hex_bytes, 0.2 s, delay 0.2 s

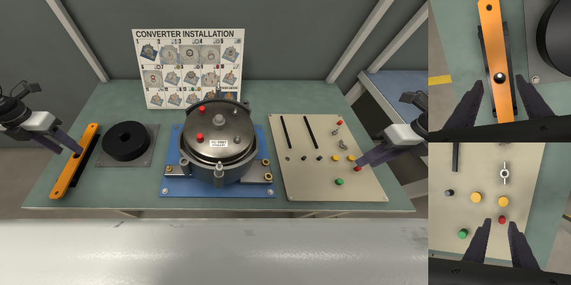R 490 460 220, -1 100 -1, 100 1 0, 32. L -498 469 271, 0 100 0, 100 0 0, 61. Base. Head 0 57. Camera 518, 0 84 54, 100 0 0

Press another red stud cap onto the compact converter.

800800800800800800BFF800800800800800800868800800800800800
